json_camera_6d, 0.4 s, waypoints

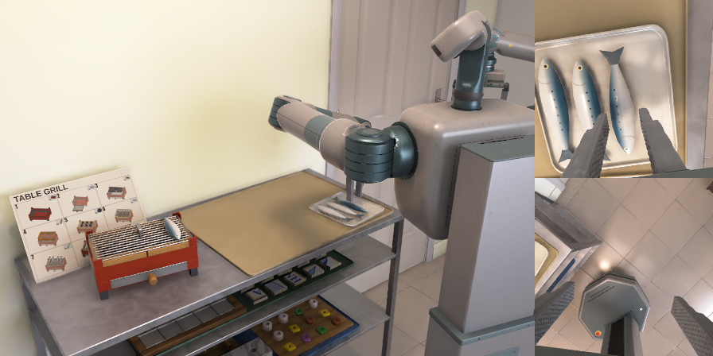R 669 -183 1664, 1 92 40, 93 13 -33, 128. L 317 65 1885, 1 92 40, 73 -28 62, 41. Base. Camera 873, -1 -92 -40
{"right": {"position": [0.669, -0.183, 1.664], "rotation": [0.359, -0.378, 0.854, 0.933, 0.131, -0.334], "gripper": 0.128}, "left": {"position": [0.317, 0.065, 1.885], "rotation": [-0.679, -0.287, 0.675, 0.734, -0.280, 0.619], "gripper": 0.041}, "base": [0.000, 0.000, 0.000]}

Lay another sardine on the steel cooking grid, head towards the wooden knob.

{"right": {"position": [0.669, -0.183, 1.664], "rotation": [0.359, -0.378, 0.853, 0.933, 0.130, -0.335], "gripper": 0.128}, "left": {"position": [0.316, 0.094, 1.897], "rotation": [-0.679, -0.287, 0.675, 0.734, -0.281, 0.619], "gripper": 0.041}, "base": [0.000, 0.000, 0.000]}
